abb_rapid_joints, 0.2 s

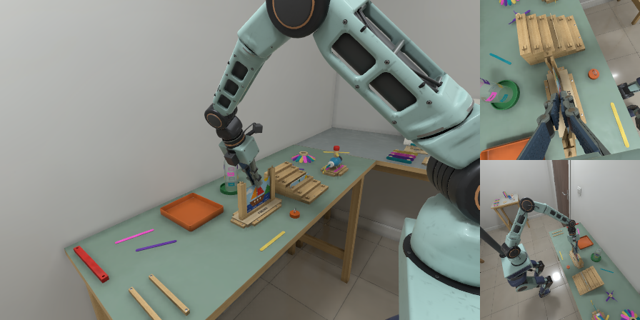R joints -16 41 -35 98 -9 47 -83, 506 -216 120, -11 -47 -88, -98 21 0, 5. Torso joints 338. Base. Camera 161 460 476, 48 -81 -35, -87 -50 -4
MoveAbsJ [-16.3,41.0,-35.3,98.4,-9.0,47.1,-83.4], vmax, fine, tool0;
g_MoveTo 5.4;
Set_torso [338.0];
Set_base [0.0,0.0,0.0];

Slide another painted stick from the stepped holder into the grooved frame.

MoveAbsJ [-16.5,39.8,-35.5,98.2,-9.3,48.3,-83.7], vmax, fine, tool0;
g_MoveTo 7.2;
Set_base [0.0,-0.1,0.0];
